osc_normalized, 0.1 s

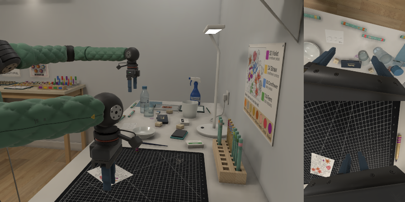R 774 -195 93, 0 0 -100, 2 -100 0, 23. L 609 664 204, 0 0 -100, 0 100 0, 110. Base. Camera 997 -750 457, -18 96 -22, 98 19 0

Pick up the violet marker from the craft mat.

[-0.064, -0.146, -0.022, 0.000, 0.000, 0.000, 0.59, 0.000, 0.000, 0.000, 0.000, 0.000, 0.000, -1.00, 0.000, 0.000, 0.000]
